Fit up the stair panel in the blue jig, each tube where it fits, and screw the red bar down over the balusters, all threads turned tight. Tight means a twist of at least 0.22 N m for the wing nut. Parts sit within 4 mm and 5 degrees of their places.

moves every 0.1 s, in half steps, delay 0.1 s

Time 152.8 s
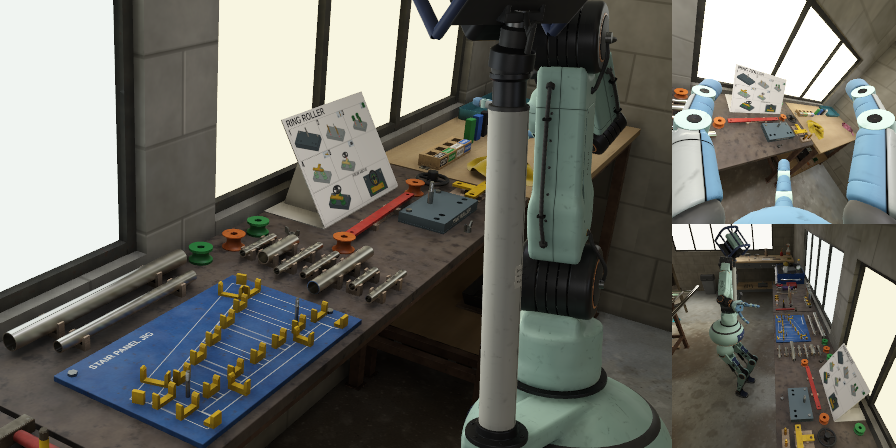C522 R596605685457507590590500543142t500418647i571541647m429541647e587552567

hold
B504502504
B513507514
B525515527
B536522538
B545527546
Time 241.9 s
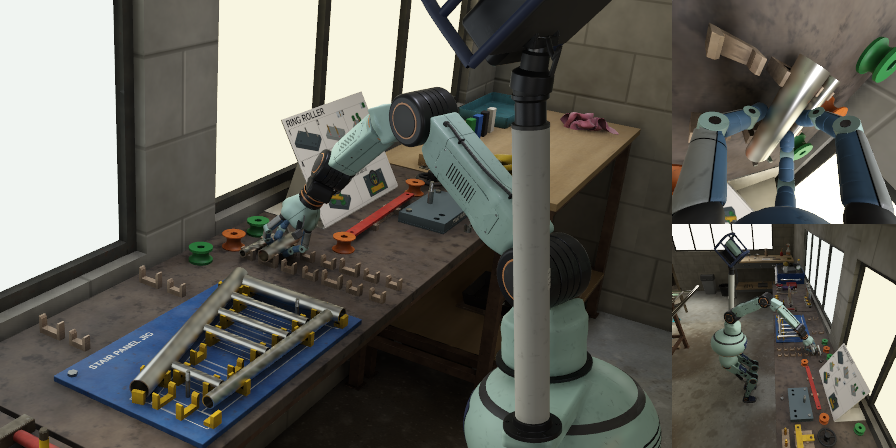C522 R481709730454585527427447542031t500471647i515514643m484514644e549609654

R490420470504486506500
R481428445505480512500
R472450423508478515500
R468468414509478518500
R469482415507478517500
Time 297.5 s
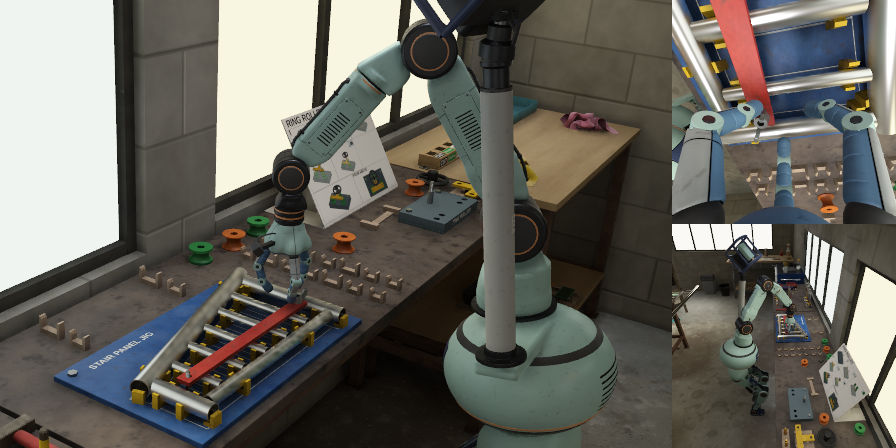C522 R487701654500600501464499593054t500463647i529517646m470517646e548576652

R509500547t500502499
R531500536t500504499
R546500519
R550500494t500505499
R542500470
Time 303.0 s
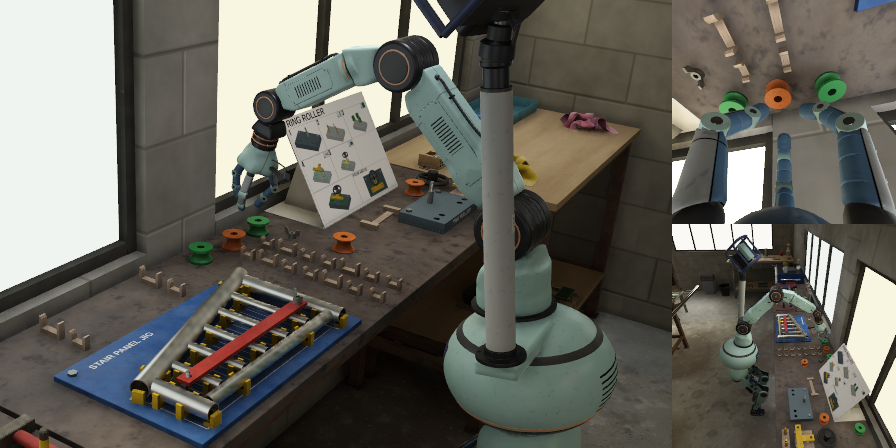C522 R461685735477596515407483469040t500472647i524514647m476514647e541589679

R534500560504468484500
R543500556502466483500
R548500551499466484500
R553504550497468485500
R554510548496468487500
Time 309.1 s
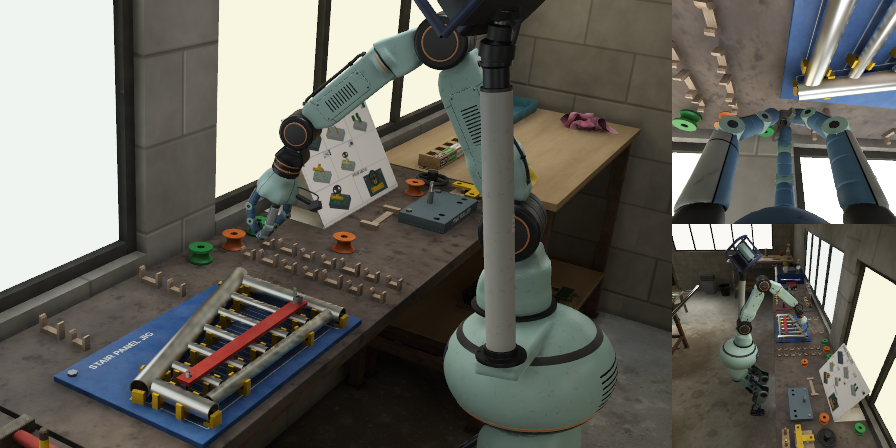C522 R473686686471595511422483440013t500485647i512508646m488508646e556573660

R480500398487512504500
R479500397487512503500
R479500395487512500500
R479500395486512497500
R479500395488512494500
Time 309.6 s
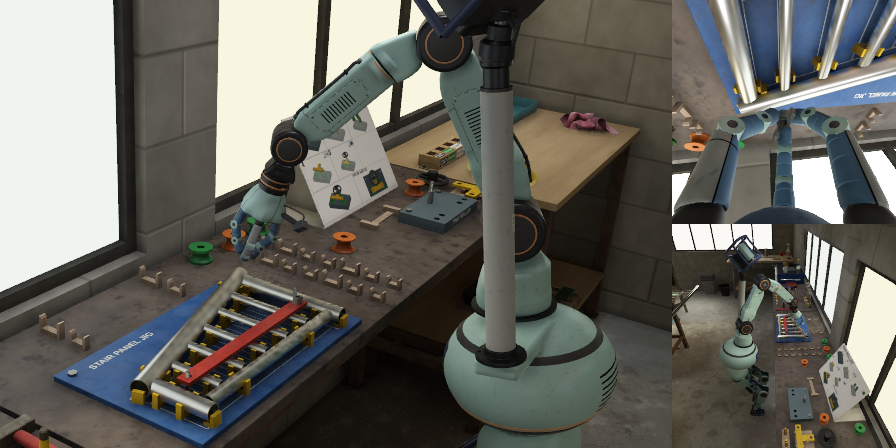C522 R467685657469595504416475452013t500485647i512508646m488508646e554572653

R479500397488512492500
R479500395489512490500
R478500394489512490500t500513494i492489494m508491495
R478500394490512488500
R478500394493512487500
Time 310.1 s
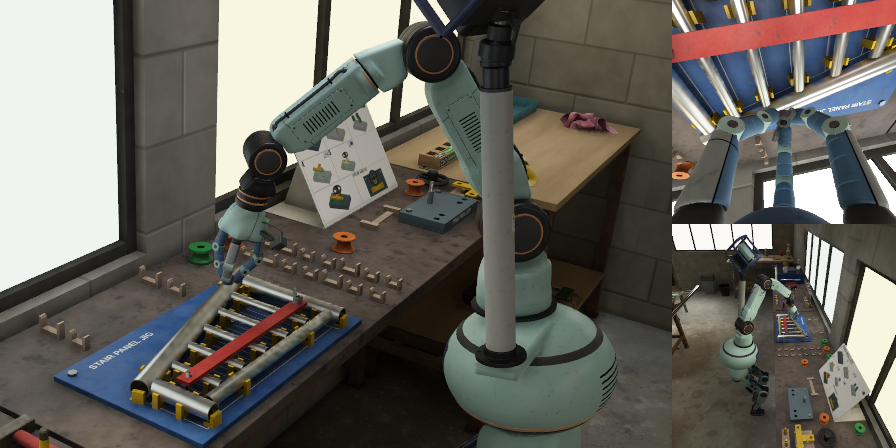C522 R461685629478597498409478465013t500485647i512507646m488508646e547576645

R479500397496512487500
R479500395497512485500
R479502397498510486500
R478502394498510486500
R478506394500510487500
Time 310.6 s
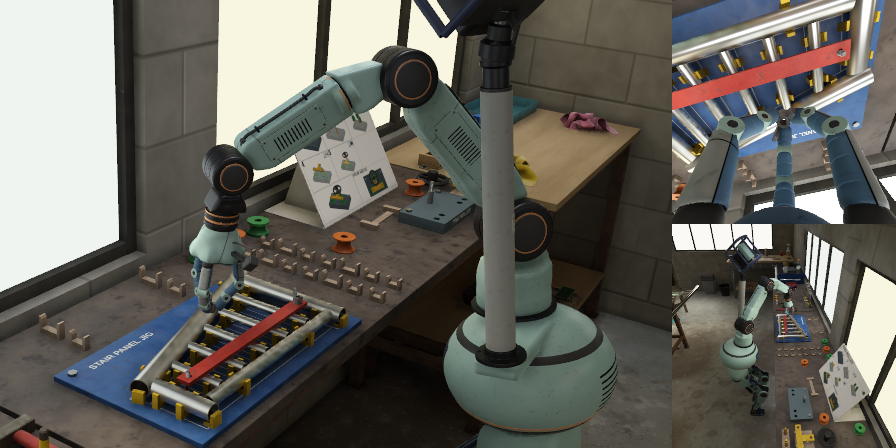C522 R456685600491600498403491476013t500485648i513507646m489507646e535585633

R479510400501510489500
R483516410500510491500
R486522426501508494500t500514493m507491495
R491530455502504496500
R496534478501502498500
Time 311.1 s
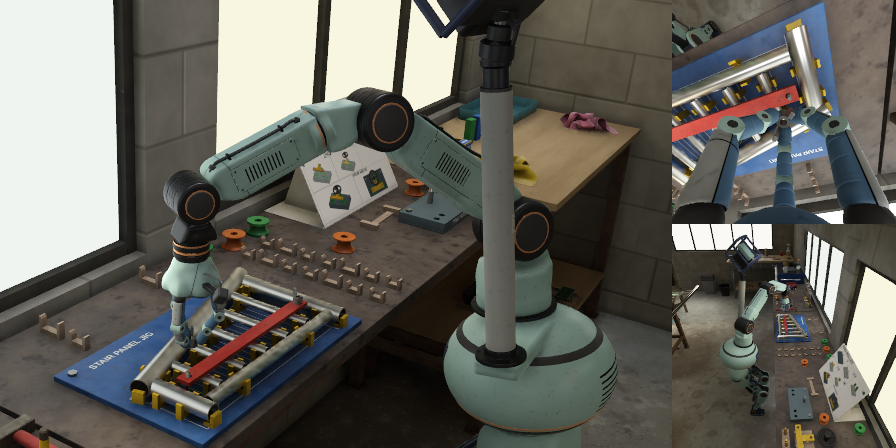C522 R451690576500600500401500484013t500485648i513507646m488507646e525601617

R498520495
R500506500
hold
Ri492490495m506490495
R498502499498500499500
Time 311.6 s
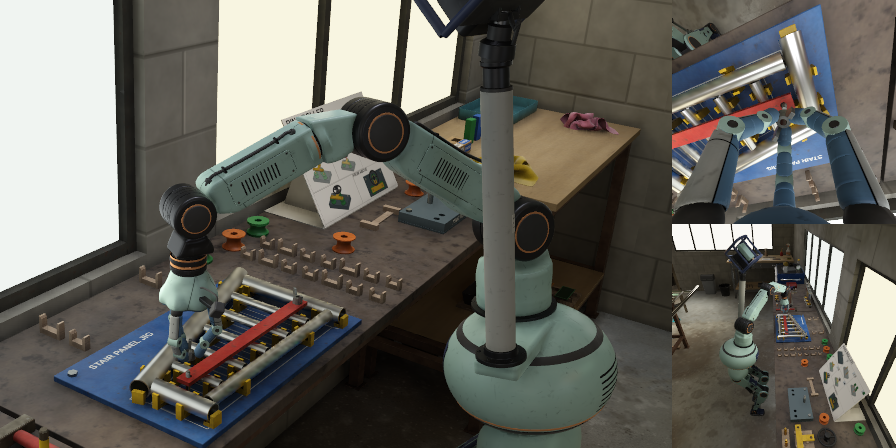C522 R451693575500600500401500485013t500485648i513507646m488507646e523605615

R497512501498500495500
R496524503498500490500
R496526503497500492500
R497524501
R500516500
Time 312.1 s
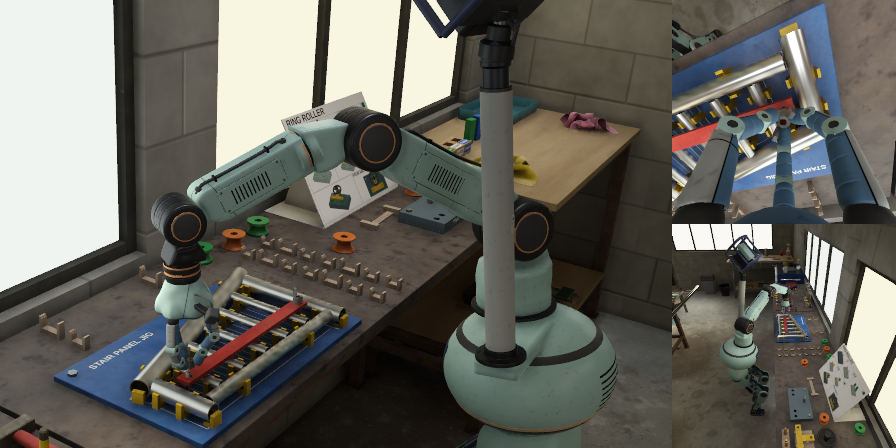C522 R450698575506600498401506485013t500485648i512507647m488507646e520609614

R501512498
R500510500
R500510500500504500500
R500508500501524498500m505491496
R500510500501548498500
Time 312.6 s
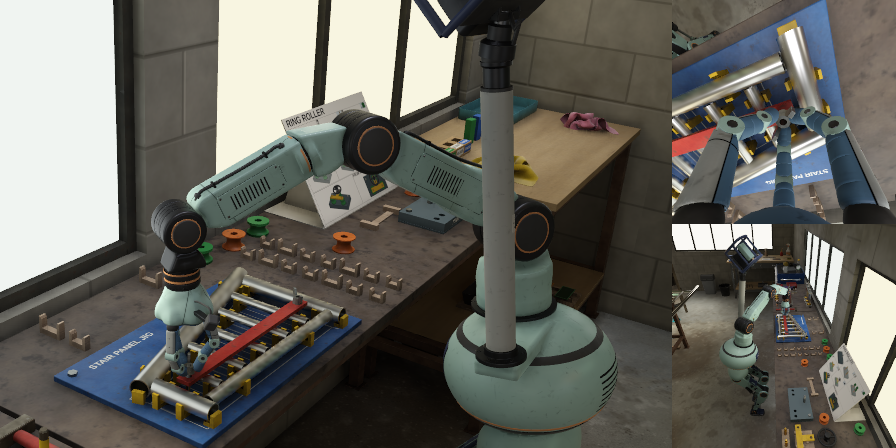C522 R450701575506600498401505488013t500485648i513507647m489507646e519611614

R502510501500574500500
R501510503500594500500
R501510503499602497500
R502510501499604497500
R502510501500602500500
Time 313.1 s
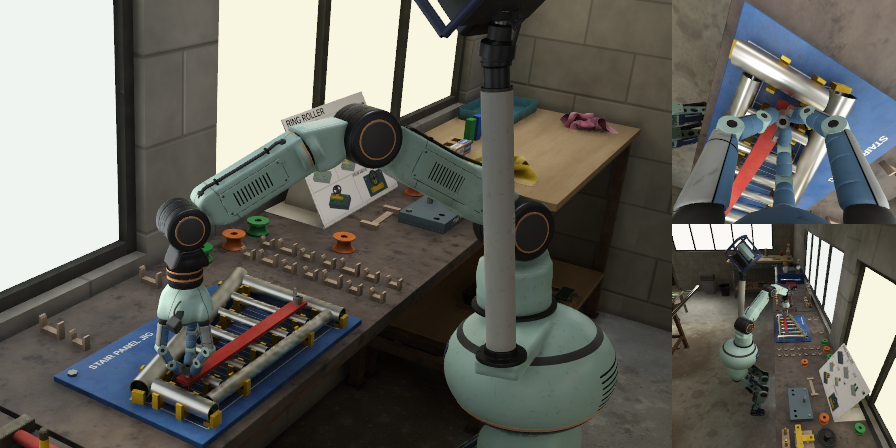C522 R450701575503600493421507561013t500484648i513506647m489507645e520608616

R504510500500596500500
R503510499500560500500t501516492m503491497
R502510501501524498500
R500508500
hold
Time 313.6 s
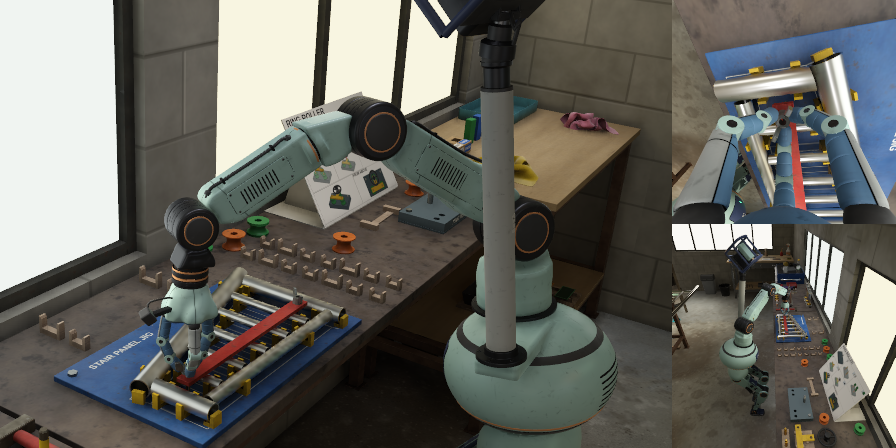C522 R450701575499600492465507593013t500484648i513505647m489507645e522605617

hold
R502500501
R500492500498496499500
R499486502498470499500
R498482504496440498500
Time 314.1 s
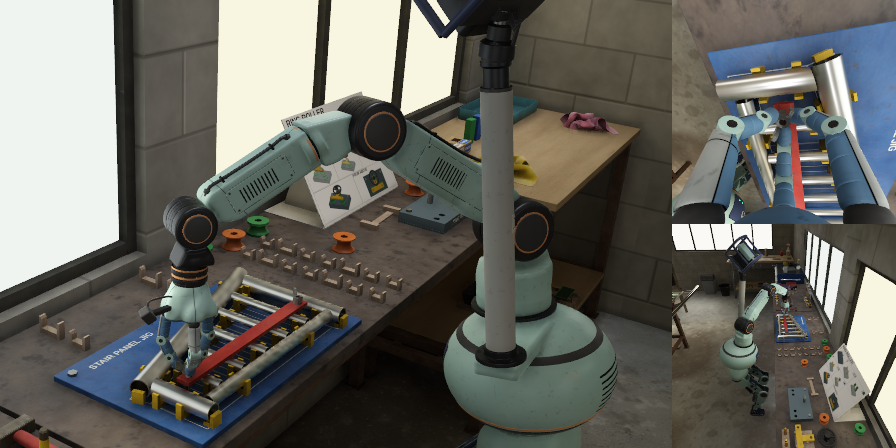C522 R450700575500600492461508592013t500484648i512506647m488507646e522605617

R496482503496420495500
R497484501494406495500
R498488499494400495500
R498490499494400495500
R498492499494406495500
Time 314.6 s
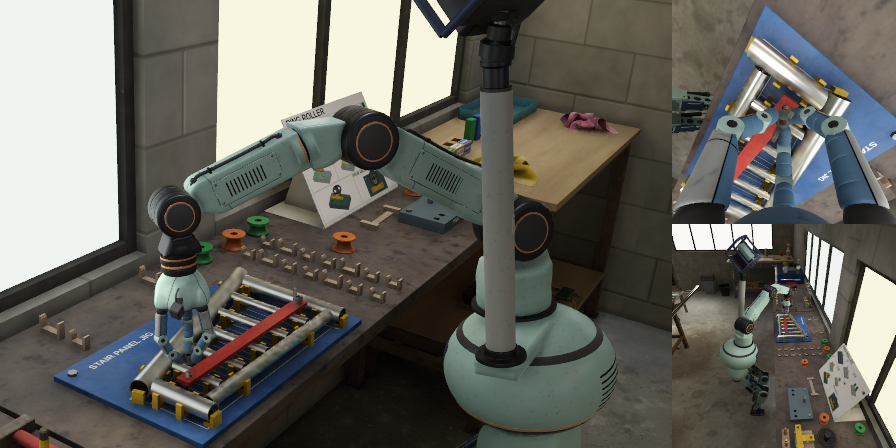C522 R450695576511599492407513534013t500485648i512507647m488507646e519609617

R496494498495416497500
R498496499496448498500
hold
R502500501500498500500
R500502500
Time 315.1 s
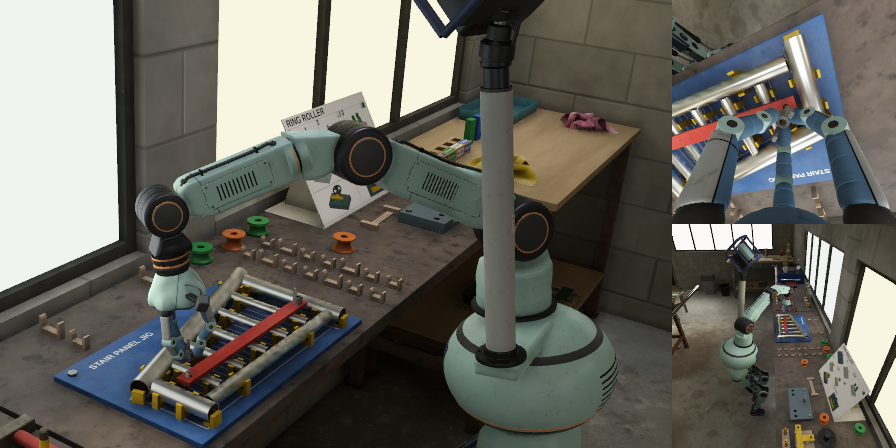C522 R450694576516599496402515486013t500485648i512507647m488507646e516616614

hold
R500512500501500507500
R500520500500500513500
R502522501
R500522500498500504500
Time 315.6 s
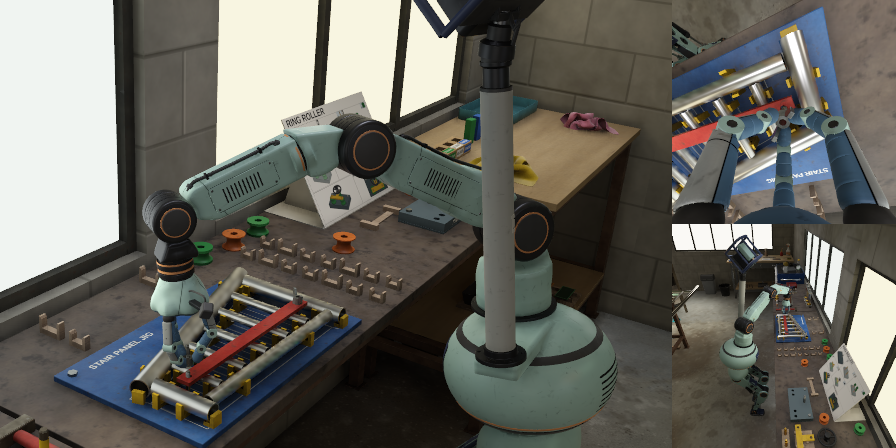C522 R450697576510599496402510485013t500485648i512507647m488507646e518613615

R497518501
R500512500
R502510501
R502510501500504500500
R499508502500522500500
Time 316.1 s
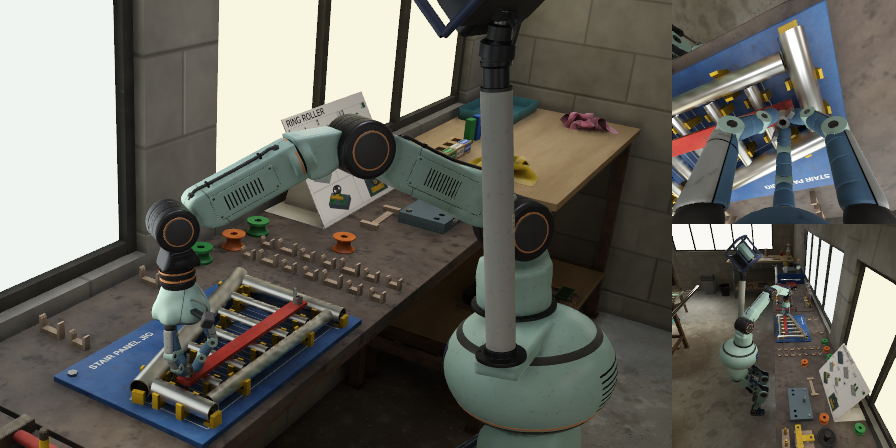C522 R450701576510599495401509486013t500485648i512507647m488507646e518613615

R499504502500546500500
R501504503500574500500
R501506503500594500500
R501504503500604500500
R501504503500604500500
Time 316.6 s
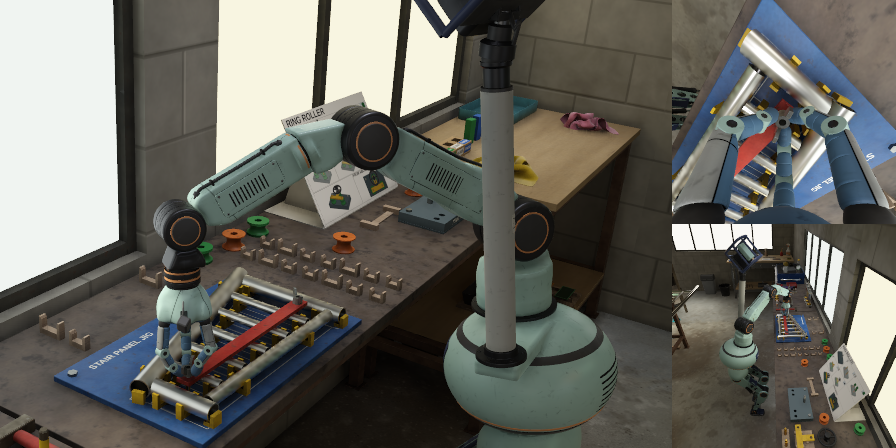C522 R450702576505599490411509544013t500484648i513506647m488507646e519609617

R502506501500604500500
R502504501500596500500
R502504501500560500500
R500504500
hold
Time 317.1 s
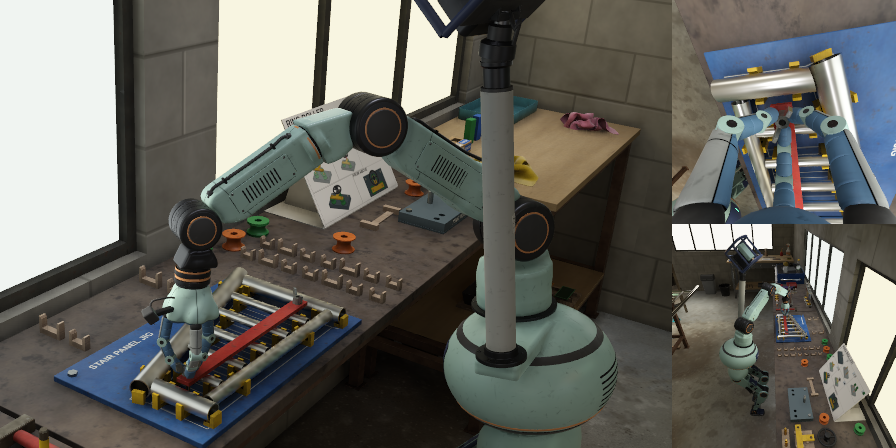C522 R450702576496599489464509593013t500484648i512505646m488507646e522604619

hold
Rt500508497i496496498m503495499
Rt500499500i499500500m501500500
Rt500498500i502501500m498501500
Rt500496500i504502500m496502500
Rt500491499i510506500m490505500
Rt500481498i517511500m480511500
Rt500486499i514509500m485508500
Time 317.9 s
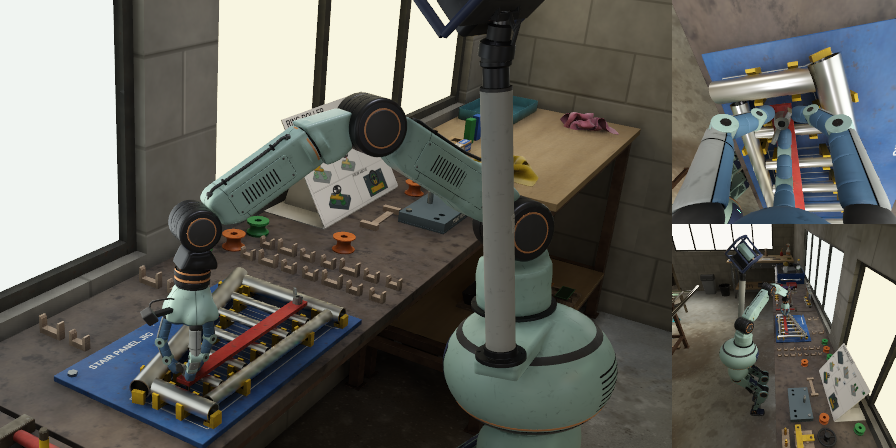C522 R450703576496599489465509593027t500476648i518509647m482511646e522604618

Rt500492499i509506500m491505500
Rt500499500
Rt500501500i501501500
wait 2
R495494509513500497500m498500501
R488488519522500496500
